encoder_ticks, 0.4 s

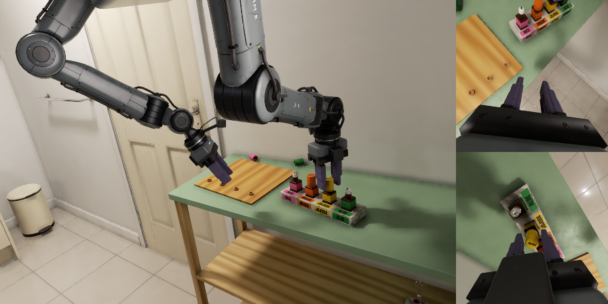R joints 0 -5 -25 73 17 -74 108, 377 -72 89, 0 0 -100, -99 15 0, 38. L joints -53 -3 -6 108 -12 -30 153, 156 115 126, 42 -29 -86, -57 -82 0, 36. Torso joints 757. Base. Camera -231 -683 538, 42 83 -36, 86 -50 -14
2045,1994,1759,2877,2241,1203,3275,38,1451,2015,1975,3280,1917,1706,3792,36,757,0,0,2048

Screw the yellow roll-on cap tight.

2059,2038,1738,2886,2064,1196,3072,38,1450,2016,1975,3280,1917,1706,3792,36,757,0,0,2048
